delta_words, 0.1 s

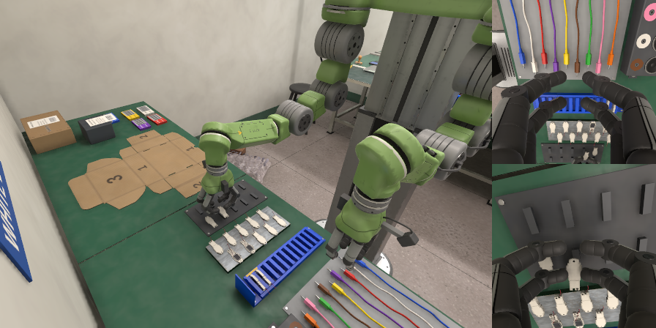R -71 605 598, 0 100 0, 84 0 55, 13, tips 19 -15 130, 18 14 130, -18 15 131, -18 -15 131. L 224 473 339, 0 100 0, -75 0 -66, 18, tips 18 17 147, 18 -17 146, -18 -17 146, -18 17 146. Base. Camera 636, 1 59 81, 100 -2 0

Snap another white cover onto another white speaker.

R right 12 up 16 near 17 cw 21 open 1t500500500i500500500m500499500r500501499 L right 0 tipaway 0 open 1t500500500i500500500m500500500r500500500 B500500500
